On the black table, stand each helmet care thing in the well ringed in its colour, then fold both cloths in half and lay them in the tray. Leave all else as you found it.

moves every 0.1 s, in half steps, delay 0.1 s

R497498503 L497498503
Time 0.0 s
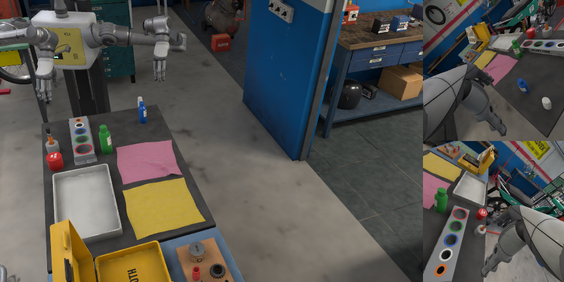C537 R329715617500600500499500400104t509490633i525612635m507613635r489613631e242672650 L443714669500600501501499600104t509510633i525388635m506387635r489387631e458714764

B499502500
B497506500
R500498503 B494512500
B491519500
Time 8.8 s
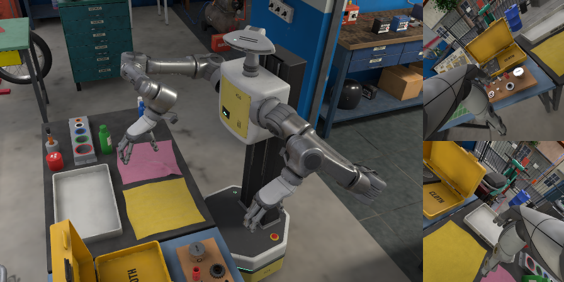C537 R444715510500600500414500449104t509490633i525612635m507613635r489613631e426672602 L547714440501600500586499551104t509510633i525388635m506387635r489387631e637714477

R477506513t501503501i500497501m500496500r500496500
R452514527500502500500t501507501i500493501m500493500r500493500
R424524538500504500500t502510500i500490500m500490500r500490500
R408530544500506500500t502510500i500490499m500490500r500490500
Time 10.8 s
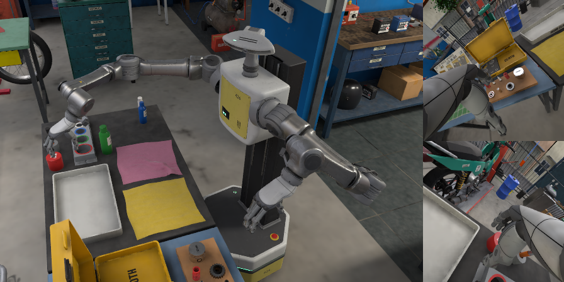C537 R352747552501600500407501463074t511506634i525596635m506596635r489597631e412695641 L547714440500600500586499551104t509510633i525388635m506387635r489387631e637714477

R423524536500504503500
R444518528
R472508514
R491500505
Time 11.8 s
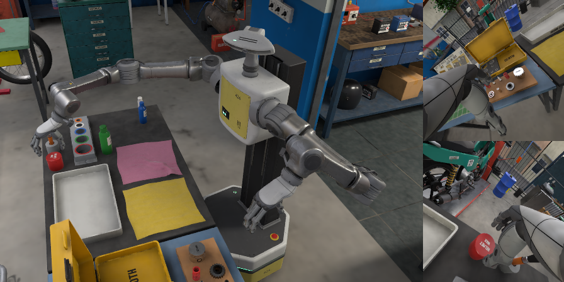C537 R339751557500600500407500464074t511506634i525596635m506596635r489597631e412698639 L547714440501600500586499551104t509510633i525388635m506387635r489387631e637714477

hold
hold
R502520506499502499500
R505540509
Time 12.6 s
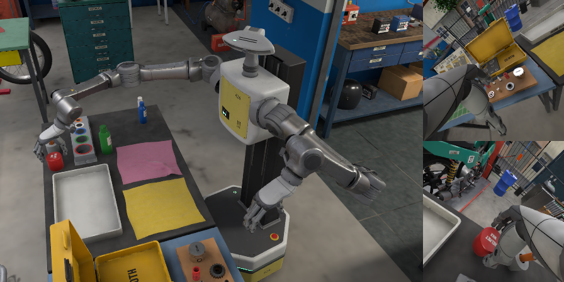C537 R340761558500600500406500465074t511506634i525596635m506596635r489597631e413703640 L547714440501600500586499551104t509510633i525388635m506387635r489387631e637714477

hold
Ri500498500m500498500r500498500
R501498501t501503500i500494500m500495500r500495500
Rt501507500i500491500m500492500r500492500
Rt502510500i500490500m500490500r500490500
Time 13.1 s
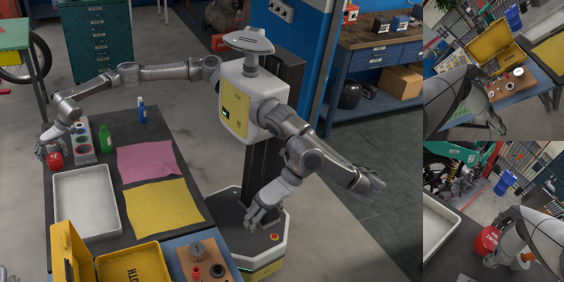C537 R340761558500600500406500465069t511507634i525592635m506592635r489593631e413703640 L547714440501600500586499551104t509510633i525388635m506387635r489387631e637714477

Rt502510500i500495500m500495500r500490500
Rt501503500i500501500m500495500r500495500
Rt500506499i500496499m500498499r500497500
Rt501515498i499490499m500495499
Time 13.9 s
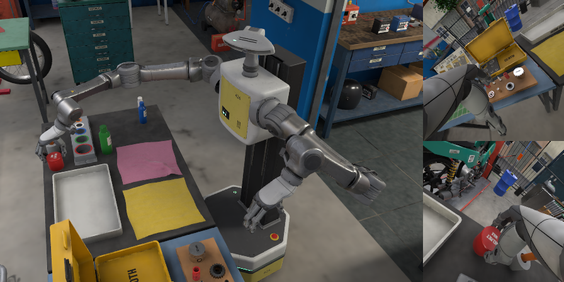C537 R340761558500600500406500465056t513515634i525587635m506586635r489582631e413703640 L547714440501600500586499551104t509510633i525388635m506387635r489387631e637714477

Rt501523496
R503494503t501523496
R503476503t501524496
R507454507t501524496
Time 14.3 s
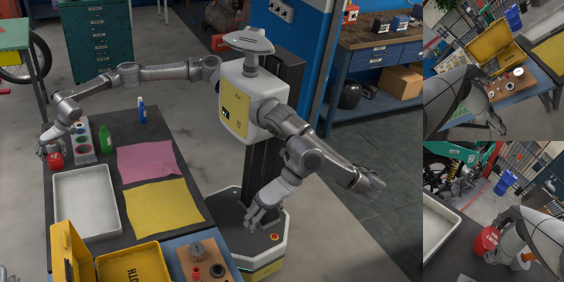C537 R340761558500600500406500465055t513514634i525586635m506586635r489580631e413703640 L547714440501600500586499551104t509510633i525388635m506387635r489387631e637714477

R524440524t501524496
R543438542t501524496
R560456559t501524496
R571478565t501524496
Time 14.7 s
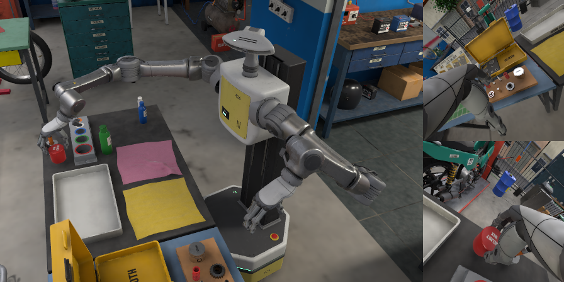C537 R346749564500600500406499465055t513514634i525586635m506586635r489580631e412695653 L547714440501600500586499551104t509510633i525388635m506387635r489387631e637714477

R574494568t501524496
R571494565t501524496e512494580
R559496555t501524496
R543496539501498499500t501524496
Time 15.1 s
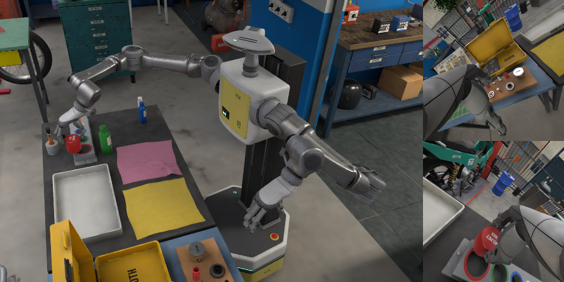C537 R361748577499600499406499465055t513514634i525586635m506586635r489579631e415693670 L547714440501600500586499551104t509510633i525388635m506387635r489387631e637714477

R524500521t501524496
Rt501524496
Rt501524496
Rt501524496
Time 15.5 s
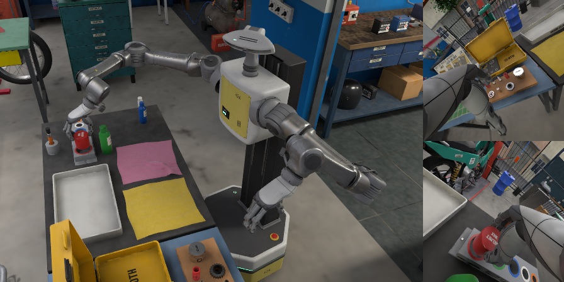C537 R365748580500600500407500464055t513514634i525586635m506586635r489580631e416692673 L547714440501600500586499551104t509510633i525388635m506387635r489387631e637714477

R501500501t501524496
R501512501t501524496
R500528500t501524496
R499534501t501524496
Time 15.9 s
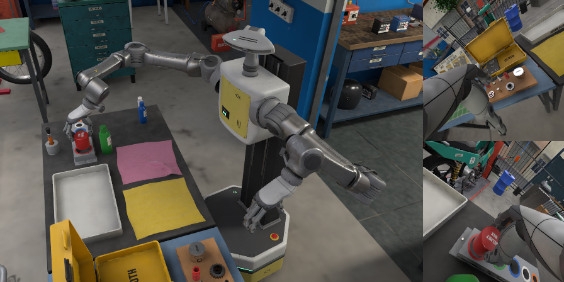C537 R365750580500600500407500464055t513514634i525586635m506586635r489580631e416694672 L547714440501600500586499551104t509510633i525388635m506387635r489387631e637714477

R500534503t501524496
R503536503t501524496
R504538502t501524496
R501524501t501524496
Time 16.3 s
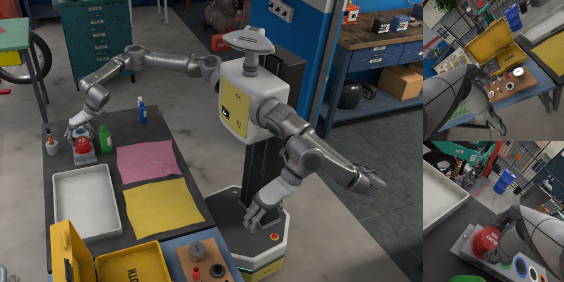C537 R365758580500600500407500464055t513514634i525586635m506586635r489580631e415698672 L547714440501600500586499551104t509510633i525388635m506387635r489387631e637714477

R501508501t501524496
Rt501524496i498485498m500492498
Rt501524496
Rt501518498i499489499m500494499
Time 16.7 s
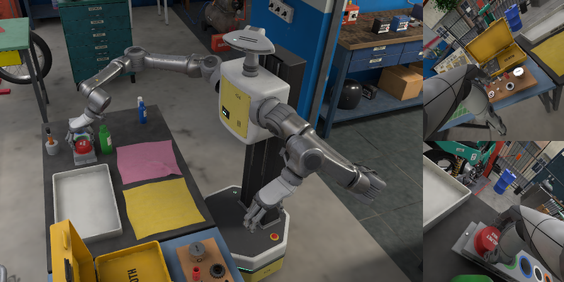C537 R365760580500600500407500464056t513514634i525586635m506586635r489580631e415698672 L547714440501600500586499551104t509510633i525388635m506387635r489387631e637714477

Rt500506500i500496500m500498500
Rt500499500i501500500m500501500
Ri500501500r500501500
Rm500501500r500502500
R500500503t500499500i500501500m500501500
Rt500498500i500503500m500503500r500504500
Rt499494500i500507500m500507500r500508500
Rr500512500
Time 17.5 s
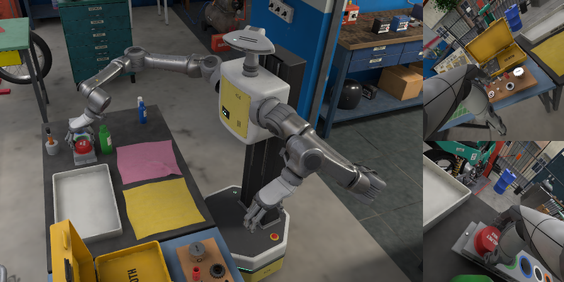C537 R365760580500600500407500464063t512511634i526590635m506589635r489583631e415698672 L547714440501600500586499551104t509510633i525388635m506387635r489387631e637714477

Rt500497500r500510500
Rr500506500
Ri499500500
R501494501
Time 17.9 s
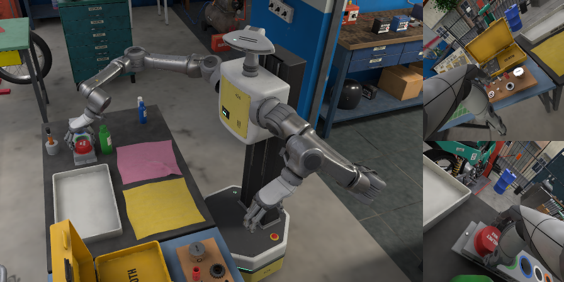C537 R365760580500600500407500464072t511507634i526595635m506594635r489594631e415698672 L547714440501600500586499551104t509510633i525388635m506387635r489387631e637714477

R501472501
R501442501
R504412504
R511396506
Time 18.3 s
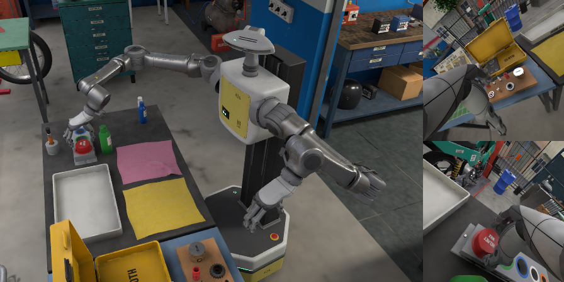C537 R365752580500600500407500464072t511507634i525595635m506594635r489595631e416693673 L547714440501600500586499551104t509510633i525388635m506387635r489387631e637714477

R529394512
R553408517t500502500i500498500m500498500r500499500
R578434524t501505500i500495500m500495500r500495500
R595462528500500497500t501505500i500495500
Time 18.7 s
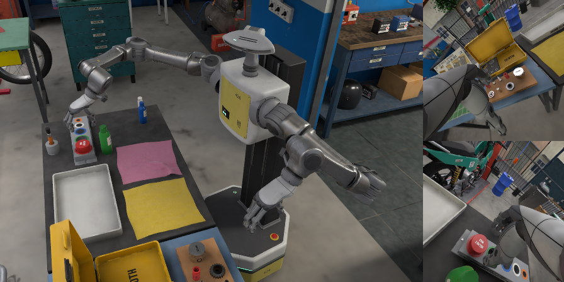C537 R370734582499600500407499464071t511507634i525594635m506594635r489595631e417686676 L547714440501600500586499551104t509510633i525388635m506387635r489387631e637714477

R585484526t500504500i500498500m500499500
R564496521t501513500i500493500m500497500
R535502512t500502500i500499500m500499500
Rt500498500
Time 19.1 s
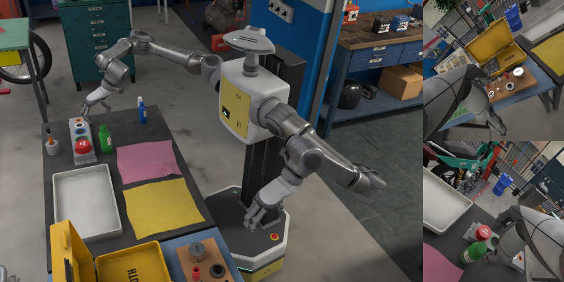C537 R388729587500600500407500464054t513517634i525587635m506589635r489590632e420681683 L547714440501600500586499551104t509510633i525388635m506387635r489387631e637714477

R503500503
R503500503
R503504503
R503524503500502500500
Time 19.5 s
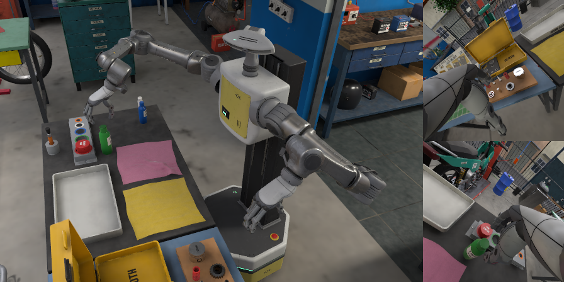C537 R389729587501600500407500464060t512513634i525589635m506589635r489590632e420681683 L547714440501600500586499551104t509510633i525388635m506387635r489387631e637714477

R505548503
R504566502
R501572501
R500568503
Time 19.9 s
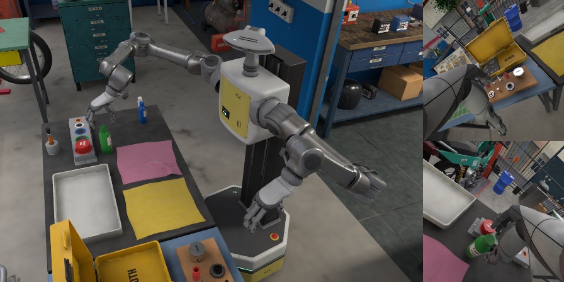C537 R389740587501600500406501465060t512513634i525589635m506589635r489590632e420687683 L547714440501600500586499551104t509510633i525388635m506387635r489387631e637714477

R503556503
R503530503
hold
hold
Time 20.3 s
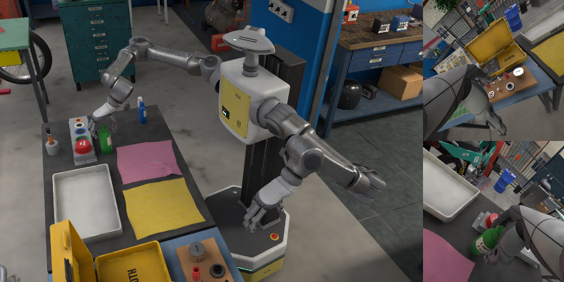C537 R389750587501600500406501465060t512513634i525589635m506589635r489590632e419690683 L547714440501600500586499551104t509510633i525388635m506387635r489387631e637714477

Rt500502500i500498500m500498500r500498500
R500500503t501505500i500495500m500495500r500495500
Rt501508500i500491500m500492500r500492500
Rt502510500i500490500m500490500r500490500
Rt500503500i500497500m500497500r500494500
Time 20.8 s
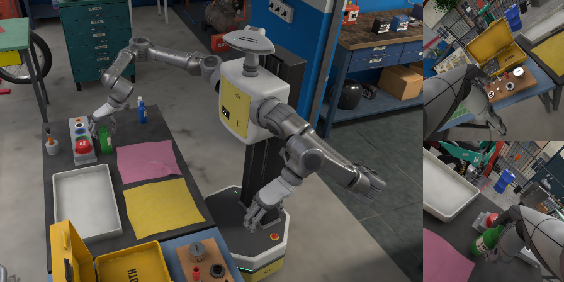C537 R389750587501600500406501465047t513519634i525582635m506582635r489584632e419690683 L547714440501600500586499551104t509510633i525388635m506387635r489387631e637714477

Rt500503500m500501500r500497500
Rt500511498i499495499m500500499
Rt501520496i499489498m500496499
Rt501518496m500496499
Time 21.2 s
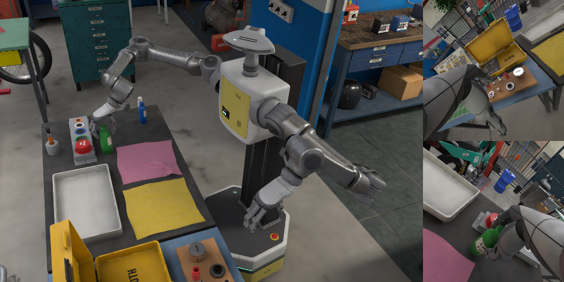C537 R389750587501600500406501465043t514522634i525581635m506581635r489579632e419690683 L547714440501600500586499551104t509510633i525388635m506387635r489387631e637714477

Rt501520495i499484497m500491498r500498500
Rt501520495r500495500
Rt501520495i499484497
Rt501521495
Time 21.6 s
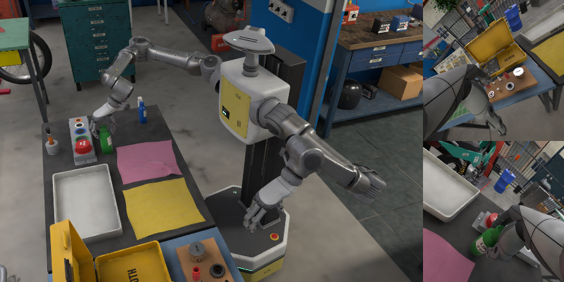C537 R389750587501600500406501465040t514524634i525580635m506580635r489577632e419690683 L547714440501600500586499551104t509510633i525388635m506387635r489387631e637714477

R501494501t501521495
R501474501t501521495
R500450503t501521495
R491424505t501521495
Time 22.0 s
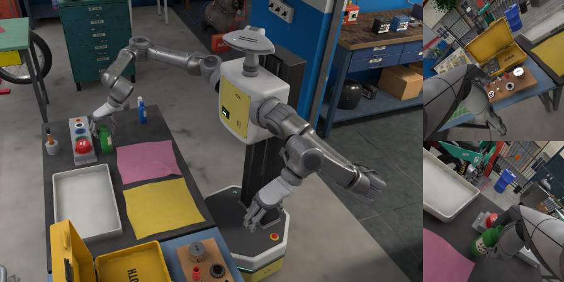C537 R389748587501600500406501465040t514523634i525580635m507579635r489574632e419689683 L547714440501600500586499551104t509510633i525388635m506387635r489387631e637714477

R480410510t501521495
R455420519t501521495
R430440527t501521495
R412468533499498501500t501521495
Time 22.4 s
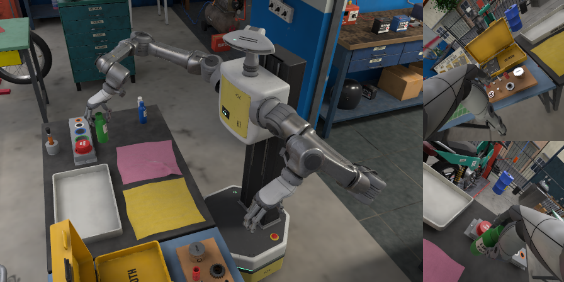C537 R383731589501600500406501465040t514523634i525580635m507579635r489574632e421682685 L548714440500600500586499551104t509510633i525388635m506387635r489387631e637714477

R406490535t501521495
R409510536t501521495
R419522532t501521495
R448534520t501521495
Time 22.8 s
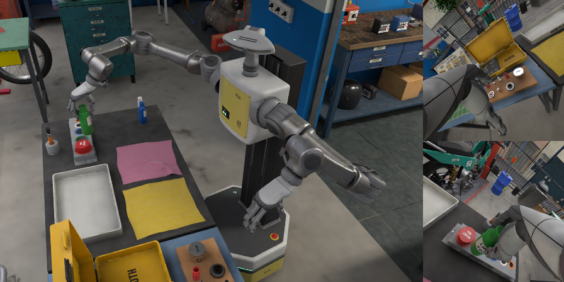C537 R366729595501600500407501464040t514523634i525580635m507579635r489574632e421684686 L547714440501600500586499551104t509510633i525388635m506387635r489387631e637714477

R477540510t501521495
R496528504t501521495
Rt501521495
Rt501521495
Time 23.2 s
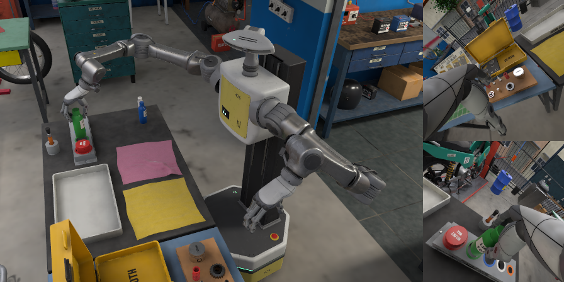C537 R358736598500600500407500464040t514523634i525580635m507579635r489574632e421687686 L547714440501600500586499551104t509510633i525388635m506387635r489387631e637714477

Rt501521495
R501500501t501521495
R500514503t501521495
R500530503t501521495
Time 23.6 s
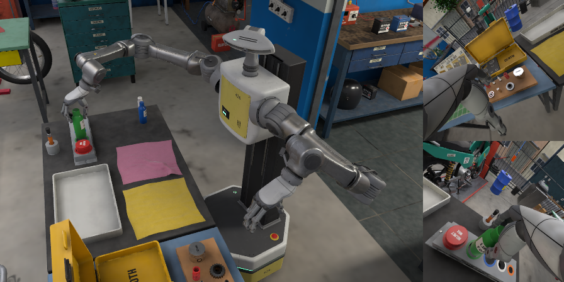C537 R358737598500600500407500464040t514523634i525580635m507579635r489574632e421687686 L547714440501600500586499551104t509510633i525388635m506387635r489387631e637714477

R499536501t501521495
R501534501t501521495
R501536501t501521495
R501536501t501521495
